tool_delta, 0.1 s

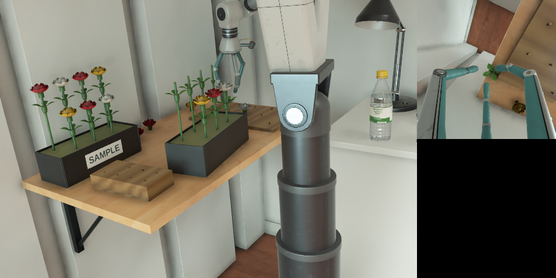R 49 439 1734, -3 99 13, -70 7 -71, 46, tips 0 -29 199, 26 15 200, -26 15 199. Base. Camera 498, -4 35 94, 99 10 0

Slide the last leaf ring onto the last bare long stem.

R501504510500500494500i499500499m500501500 B500500500
